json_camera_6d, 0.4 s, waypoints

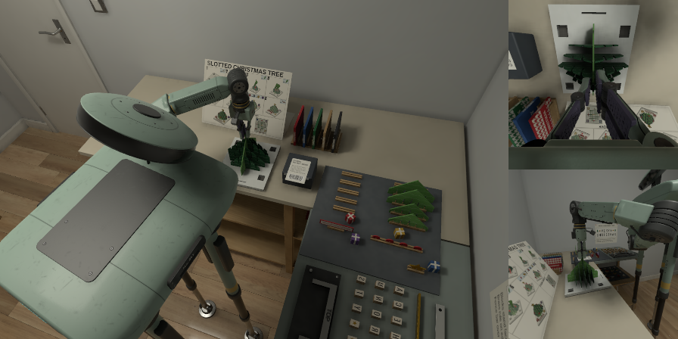R -35 -145 1316, 9 63 77, -94 -20 27, 8. Base. Camera 1097, -9 -63 -77
{"arm": {"position": [-0.035, -0.145, 1.316], "rotation": [-0.324, 0.748, -0.579, -0.942, -0.199, 0.269], "gripper": 0.008}, "base": [0.000, 0.000, 0.000]}

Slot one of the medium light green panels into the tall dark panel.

{"arm": {"position": [-0.019, -0.175, 1.278], "rotation": [-0.167, 0.774, -0.611, -0.982, -0.076, 0.172], "gripper": 0.014}, "base": [0.000, 0.000, 0.000]}
